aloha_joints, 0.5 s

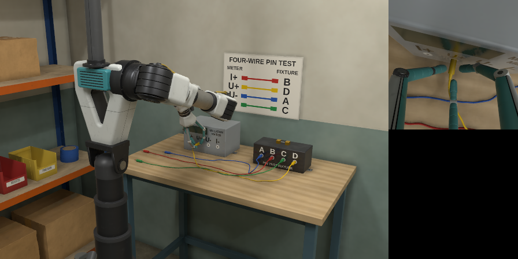R joints 68 13 -77 72 -138 78 -13, 684 44 56, 46 -4 -89, -27 -96 -10, 27, tips 0 -21 199, 17 10 199, -16 10 199. Torso joints 462. Base. Camera -990 -990 716, 81 51 -28, 53 -85 0
[1.182, 0.224, -1.338, 1.265, -2.413, 1.362, -0.234, 0.16, 0.000, -0.021, 0.199, 0.017, 0.010, 0.199, -0.016, 0.010, 0.199, 0.462, 0.000, 0.000, 0.000]

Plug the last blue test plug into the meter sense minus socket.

[1.209, 0.286, -1.333, 1.378, -2.356, 1.371, -0.311, 0.16, 0.000, -0.020, 0.199, 0.018, 0.010, 0.199, -0.017, 0.010, 0.199, 0.462, 0.000, 0.000, 0.001]
